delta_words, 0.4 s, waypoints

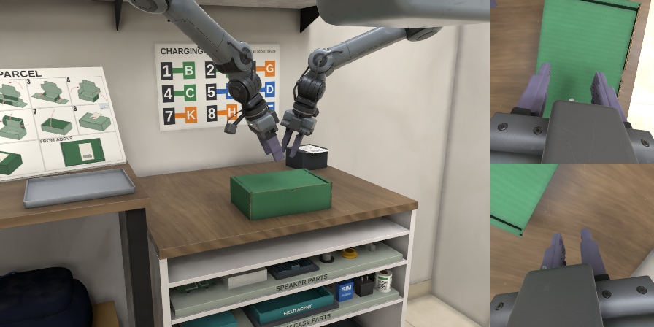R 132 289 1266, -31 95 9, -87 -32 38, 23. L 77 259 1121, 38 90 23, 34 9 -93, 54. Base. Camera 414, 0 25 97, 100 1 0

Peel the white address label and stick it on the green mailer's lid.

R right 110 up 10 away 106 tipaway 15 cw 14 tipleft 19 open 5 L left 15 up 9 away 16 tipaway 1 B500500500
